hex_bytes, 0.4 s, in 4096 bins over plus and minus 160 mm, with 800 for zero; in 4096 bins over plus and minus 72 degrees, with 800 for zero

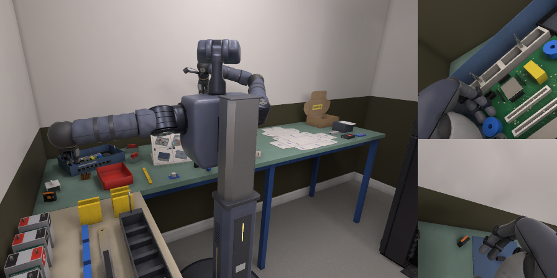R -45 219 1503, -1 100 0, 1 0 100, 29, tips 15 25 124, 24 69 125, 7 69 125, -10 40 66, -21 39 60. L -684 509 1136, 0 100 0, 67 0 -74, 26, tips 22 -27 124, 23 -68 125, 5 -67 124, -9 -40 59, -22 -41 54. Base. Camera 547, 0 31 95, 100 -1 0

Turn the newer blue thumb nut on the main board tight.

800800800800800800B1D8008008008008008008008008008008008008008008008038007FA7FD7FD7EEBE57D47E680180082980081881780D801803830807814848800800800
